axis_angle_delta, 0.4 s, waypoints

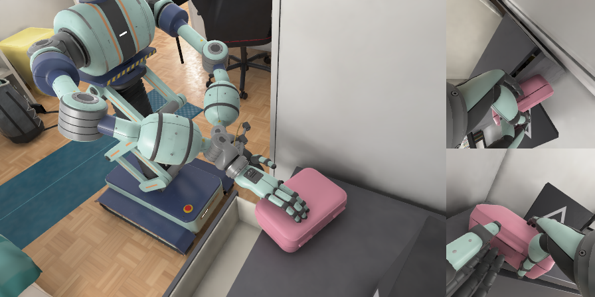R 775 -219 749, 41 -1 -91, 89 -20 40, 96, tips -2 10 124, 22 134 104, 4 139 104, -13 135 101. L 734 -145 775, 85 -30 43, -40 15 90, 43, tips 15 -18 124, 21 -76 126, 4 -76 125, -12 -77 122. Camera 923 -615 1385, -43 57 -70, 85 51 -10

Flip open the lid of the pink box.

right position: -0.2 -0.4 -3.1; rotation: 0.22 0.97 0.08 4.2; thumb: 0.0 0.5 0.1; index: 0.0 -0.3 0.2; middle: 0.0 -0.5 0.3; ring: 0.0 -0.2 0.2
left position: 0.4 -0.1 -0.5; rotation: 0.16 0.98 0.08 0.4; gripper: 4.4; thumb: 0.0 0.0 0.0; index: 0.0 0.1 -0.1; middle: 0.0 0.0 0.0; ring: 0.0 0.0 0.0
